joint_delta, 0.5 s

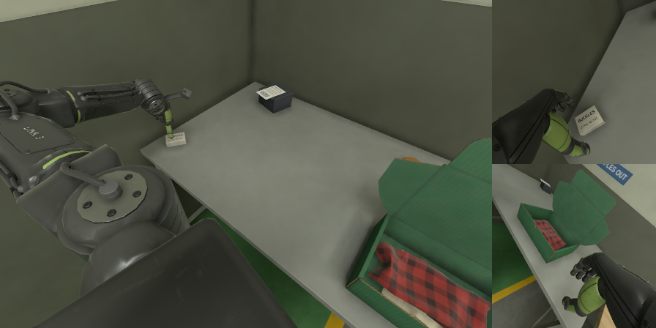R joints 82 109 -92 114 125 -45 -54, 336 -419 170, 13 12 -99, 75 64 17, 44, tips 15 17 124, 21 77 125, 4 77 125, -13 77 121, -28 79 110. L joints 87 112 -107 90 56 -48 65, 238 739 91, 1 0 -100, -37 -93 -1, 80, tips 15 1 125, 21 -94 125, 4 -94 125, -12 -94 122, -27 -96 107. Torso joints 426. Base. Head 52 48. Camera 67 64 593, 41 53 -74, 79 -61 0

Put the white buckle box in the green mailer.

Rt500500500i500500500r500500500l500500500 L498494500491497495508499t500500500i500499500m500500500r500500500l500501500 B500500500 E500500
